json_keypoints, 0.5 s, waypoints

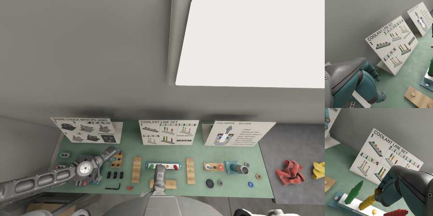R 100 25 1006, 1 1 -100, 99 -14 1, 0, tips 12 39 123, 16 54 126, 7 45 63, -10 42 56. L 188 293 1024, -10 -18 -98, -88 47 1, 18, tips 15 -23 124, 15 -70 126, 6 -43 74, -10 -41 66. Base. Head 0 69. Camera 216 0 1816, 36 0 -93, 0 -100 0
{"right": {"points": [99.1, 23.1, 1125.9, 90.1, 25.9, 1005.9, 109.9, 23.2, 1006.0], "thumb": [12.2, 38.9, 123.2], "index": [16.3, 54.3, 125.7], "middle": [6.5, 44.6, 63.0], "ring": [-9.8, 42.2, 55.9]}, "left": {"points": [200.3, 314.3, 1141.7, 170.8, 302.2, 1024.5, 204.6, 284.1, 1024.1], "thumb": [14.7, -23.4, 124.4], "index": [15.0, -70.3, 125.6], "middle": [6.2, -43.2, 73.9], "ring": [-9.9, -40.6, 65.9]}, "base": [0.0, 0.0, 0.000], "head": [-0.001, 1.199]}

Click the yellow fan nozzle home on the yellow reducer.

{"right": {"points": [100.6, 20.8, 1130.1, 90.3, 22.6, 1010.2, 110.1, 20.0, 1010.1], "thumb": [20.6, 74.0, 104.6], "index": [24.6, 16.9, 102.6], "middle": [6.5, 44.1, 63.1], "ring": [-9.7, 41.8, 56.2]}, "left": {"points": [199.4, 314.3, 1142.1, 169.8, 302.3, 1024.9, 203.8, 284.2, 1024.5], "thumb": [14.8, -23.5, 124.4], "index": [14.8, -70.0, 125.5], "middle": [6.6, -43.4, 74.4], "ring": [-9.8, -40.6, 66.0]}, "base": [0.0, -0.1, 0.000], "head": [-0.004, 1.197]}
